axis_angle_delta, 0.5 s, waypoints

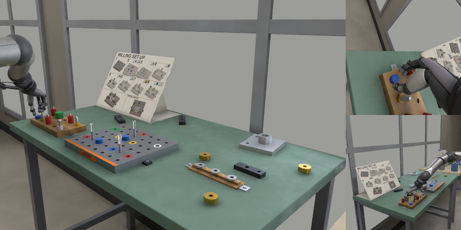R 581 187 53, 0 0 -100, 97 25 0, 29, tips 12 19 104, 20 60 105, 6 61 105, -8 34 55. Base. Camera -260 -967 421, 83 49 -28, 51 -86 0

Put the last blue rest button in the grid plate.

position: -0.1 0.1 -1.7; rotation: 0.01 -0.63 -0.78 0.3; gripper: 1.6; thumb: 0.2 1.1 -0.1; index: -0.1 -0.6 -0.1; middle: 0.0 -0.6 -0.2; ring: 0.0 0.0 -0.2
base: 0.0 0.0 0.0
